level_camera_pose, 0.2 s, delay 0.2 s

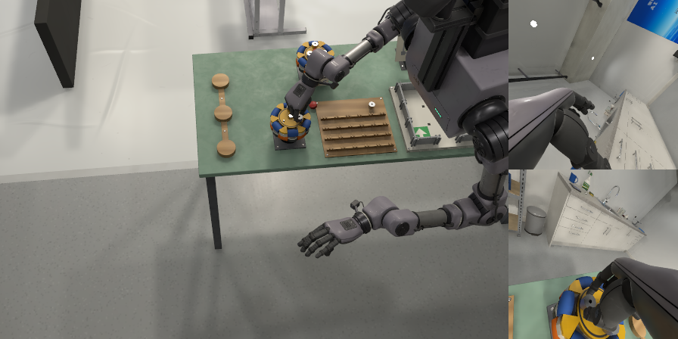R 182 1605 1185, 0 100 -1, -70 0 -72, 8, tips 13 30 124, 22 61 126, 5 45 63, -12 43 56, -28 40 50. L 195 1460 606, -59 65 -48, 69 71 12, 96, tips 15 12 123, 26 -105 124, 5 -106 125, -16 -106 122, -40 -102 103. Base. Camera 2556, 1 86 51, 100 -1 0
R545901546500600499430500428008t500500500i500500500m500500500r500500500l500500500 L549865401441565452569571512096t500500500i500500500m500500500r500500500l500500500 B500500500

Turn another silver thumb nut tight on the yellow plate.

R545901546500600500430500429011t500498500i500503500 L549865402
